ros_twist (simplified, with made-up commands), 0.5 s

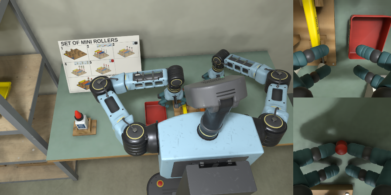R 547 -211 831, 0 0 -100, 0 -100 0, 12, tips 19 -15 107, 19 13 107, -19 13 106, -19 -12 106. L 332 62 986, 0 0 -100, 0 100 0, 35, tips 19 26 110, 19 -25 110, -19 -25 110, -19 26 110. Base. Camera -270 203 1992, 54 -2 -84, -7 -100 -2

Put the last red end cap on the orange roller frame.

right_twist: {linear: {x: -0.034, y: 0.032, z: 0.197}, angular: {x: 0.00, y: 0.00, z: 0.00}}
right_gripper: {position: 0.000}
right_thumb: {thumb_x: 0.000, thumb_y: 0.003, thumb_z: 0.000}
right_index: {index_x: 0.000, index_y: -0.003, index_z: 0.000}
right_middle: {middle_x: 0.000, middle_y: 0.000, middle_z: 0.000}
right_ring: {ring_x: 0.000, ring_y: 0.000, ring_z: 0.000}
left_twist: {linear: {x: 0.000, y: 0.000, z: 0.000}, angular: {x: 0.00, y: 0.00, z: 0.00}}
left_gripper: {position: 0.035}
left_thumb: {thumb_x: 0.000, thumb_y: 0.000, thumb_z: 0.000}
left_index: {index_x: 0.000, index_y: 0.000, index_z: 0.000}
left_middle: {middle_x: 0.000, middle_y: 0.000, middle_z: 0.000}
left_ring: {ring_x: 0.000, ring_y: 0.000, ring_z: 0.000}
cmd_vel: {linear: {x: 0.000, y: 0.000}, angular: {z: 0.000}}
